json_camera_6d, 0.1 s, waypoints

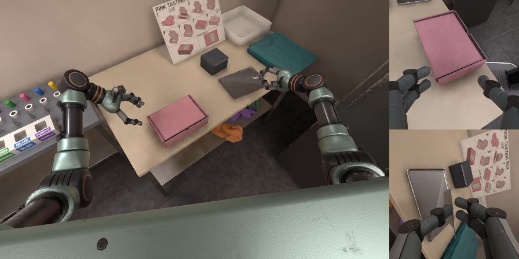R 310 -241 806, -50 -38 78, -10 -87 -48, 3, tips 0 -10 144, 12 9 146, -12 10 147. L -225 -67 710, 64 31 70, 13 86 -50, 74, tips 0 46 146, 12 -45 146, -12 -45 147. Base. Camera 747, 0 -49 -87
{"right": {"position": [0.310, -0.241, 0.806], "rotation": [-0.860, 0.320, -0.398, -0.099, -0.869, -0.484], "gripper": 0.003, "thumb": [0.000, -0.010, 0.144], "index": [0.012, 0.009, 0.146], "middle": [-0.012, 0.010, 0.147]}, "left": {"position": [-0.225, -0.067, 0.710], "rotation": [0.757, -0.408, -0.510, 0.126, 0.857, -0.499], "gripper": 0.074, "thumb": [0.000, 0.046, 0.146], "index": [0.012, -0.045, 0.146], "middle": [-0.012, -0.045, 0.147]}, "base": [0.000, 0.000, 0.000]}

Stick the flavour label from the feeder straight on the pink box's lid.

{"right": {"position": [0.309, -0.241, 0.806], "rotation": [-0.863, 0.315, -0.395, -0.095, -0.869, -0.485], "gripper": 0.001, "thumb": [0.000, -0.010, 0.145], "index": [0.012, 0.008, 0.146], "middle": [-0.012, 0.009, 0.147]}, "left": {"position": [-0.225, -0.067, 0.711], "rotation": [0.757, -0.406, -0.512, 0.126, 0.860, -0.495], "gripper": 0.074, "thumb": [0.000, 0.046, 0.146], "index": [0.012, -0.045, 0.146], "middle": [-0.012, -0.045, 0.147]}, "base": [0.000, 0.003, -0.006]}
